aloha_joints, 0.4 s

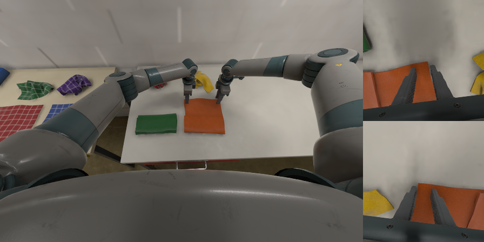R joints 80 33 -114 79 86 -59 -39, 658 -251 841, 1 0 -100, -100 2 -1, 35. L joints 65 3 -86 61 66 -80 -32, 660 -38 841, 0 1 -100, 100 -2 0, 34. Torso joints 840. Base. Head 0 62. Camera 122 -2 1546, 47 0 -89, 0 -100 0
[1.131, 0.051, -1.504, 1.060, 1.157, -1.397, -0.560, 0.27, 1.393, 0.574, -1.989, 1.384, 1.494, -1.036, -0.685, 0.28, 0.840, 0.000, 0.000, 0.000, -0.001, 1.082]

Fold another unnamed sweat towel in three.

[1.126, 0.047, -1.505, 1.048, 1.153, -1.389, -0.566, 0.27, 1.386, 0.571, -1.989, 1.376, 1.491, -1.031, -0.688, 0.28, 0.840, 0.000, 0.000, 0.000, -0.001, 1.081]
